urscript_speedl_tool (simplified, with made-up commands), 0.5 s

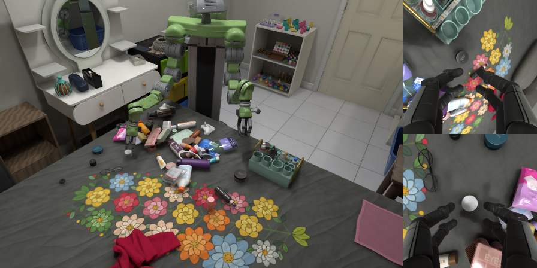R -410 1066 1239, -25 97 -6, -23 0 97, 51, tips 19 -34 146, 18 33 147, -18 34 147, -18 -34 147. L 267 893 1147, 2 87 -50, 11 -50 -86, 24, tips 18 20 147, 18 -20 147, -18 -20 147, -18 20 147. Base. Camera 1163, 2 62 79, 100 -3 0

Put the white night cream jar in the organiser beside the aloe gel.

right: speedl(in_tool([-0.003, 0.000, 0.076, 0.00, 0.00, 0.00]), a=5)
right: rq_move(151)
right: set_thumb([0.000, 0.000, 0.000])
right: set_index([0.000, 0.000, 0.000])
right: set_middle([0.000, 0.000, 0.000])
right: set_ring([0.000, 0.000, 0.000])
left: speedl(in_tool([0.000, 0.000, 0.000, 0.00, 0.00, 0.00]), a=5)
left: rq_move(206)
left: set_thumb([0.000, 0.000, 0.000])
left: set_index([0.000, 0.000, 0.000])
left: set_middle([0.000, 0.000, 0.000])
left: set_ring([0.000, 0.000, 0.000])
set_base([0.000, 0.000, 0.000])
